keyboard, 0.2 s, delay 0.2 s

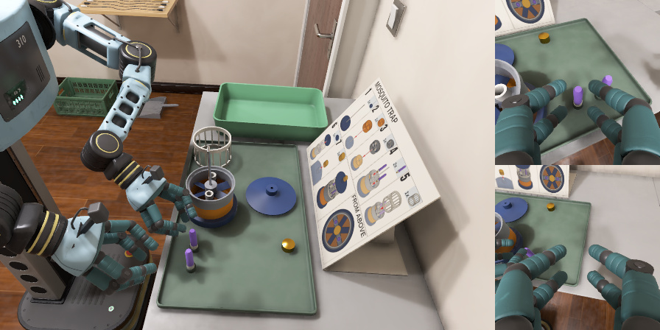R -153 490 287, 76 64 11, 15 0 -99, 25, tips 19 -20 131, 19 21 131, -19 20 131, -19 -21 131. L -120 581 437, 72 61 -33, -41 0 -91, 24, tips 19 20 131, 19 -21 131, -19 -20 131, -19 20 131. Base. Camera 673, 3 68 73, 100 -4 0

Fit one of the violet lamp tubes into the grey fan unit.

L> d1 f10 x2 thumb 0 -3 0 index 0 3 0 middle 0 3 0 ring 0 -3 0
